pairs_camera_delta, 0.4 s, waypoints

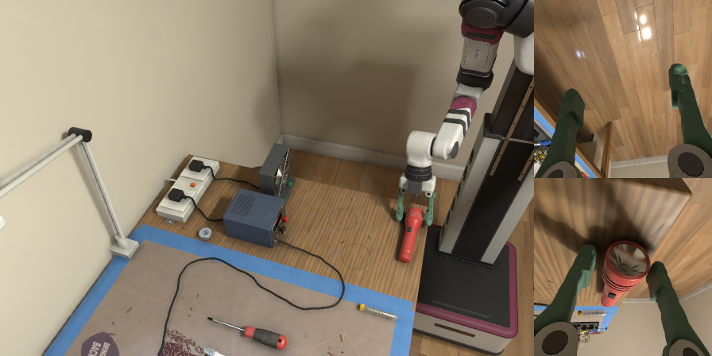R 408 108 1137, 4 93 37, 89 13 -44, 62. L 699 270 623, 8 69 72, 93 21 -30, 100. Camera 1703, -8 -69 -72

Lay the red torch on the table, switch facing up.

R: position x=+0 y=+0 z=+0 rotation rx=+0.0 ry=-0.1 rz=-0.1 grip=-44 | L: position x=+0 y=+0 z=+0
